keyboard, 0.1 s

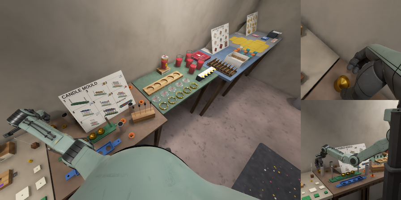R -708 681 327, 1 100 0, -71 1 71, 52, tips 19 21 149, 31 92 150, 8 92 150, -13 48 80. Base. Camera 749, 0 78 63, 100 0 0

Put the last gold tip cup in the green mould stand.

-
